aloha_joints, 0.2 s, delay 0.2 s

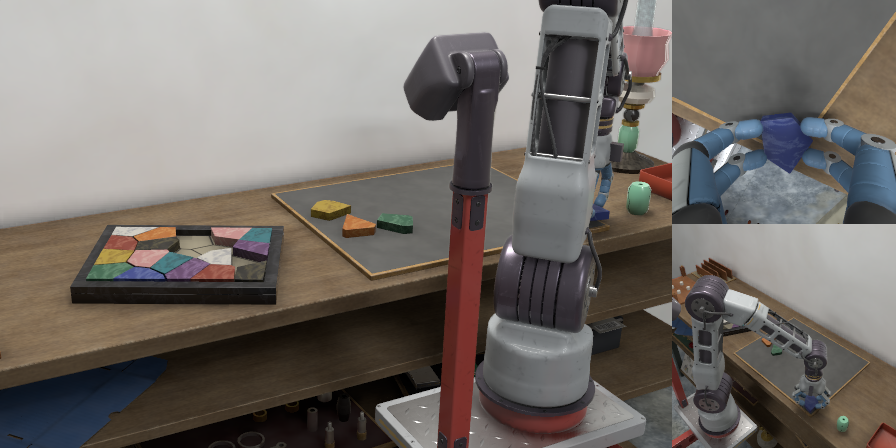R joints 49 2 126 0 52 9, 564 -284 31, 1 0 -100, 53 -85 0, 37, tips 18 -28 131, 18 25 131, -18 27 131, -18 -27 130. Torso joints 176. Camera -587 785 620, 83 -41 -38, -44 -90 1
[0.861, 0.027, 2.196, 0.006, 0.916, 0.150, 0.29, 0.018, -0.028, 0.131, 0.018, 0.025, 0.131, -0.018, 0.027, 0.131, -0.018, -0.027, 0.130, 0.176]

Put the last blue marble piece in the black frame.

[0.776, -0.053, 2.204, 0.006, 0.989, 0.009, 0.17, 0.018, -0.019, 0.127, 0.018, 0.009, 0.124, -0.018, 0.011, 0.124, -0.018, -0.012, 0.125, 0.176]
